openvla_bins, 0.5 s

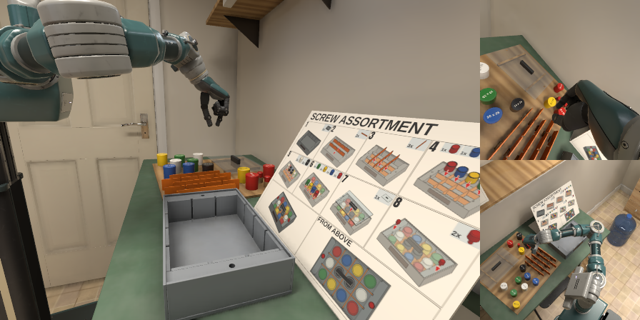R -83 -121 735, -2 97 23, 82 -11 56, 4, tips 15 33 125, 16 60 126, 6 44 75, -10 40 67, -22 39 60. Base. Camera 1162, 3 -97 -25

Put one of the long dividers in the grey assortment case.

118 130 124 133 60 111 10 128 128 128 128 128 128 128 128 128 128 128 128 128 128 128 128 128 128
